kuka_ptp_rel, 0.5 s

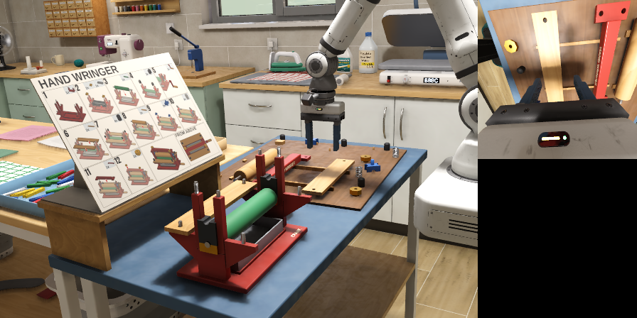R joints -1 19 125 1 35 -95, 473 6 115, 0 1 -100, 100 9 0, 65. Torso joints 544. Base. Camera -148 1259 528, 56 -77 -30, -82 -57 -6

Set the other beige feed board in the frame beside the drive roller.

PTP_REL {A1 5.28, A2 5.73, A3 2.59, A4 0.06, A5 -8.35, A6 -5.34}
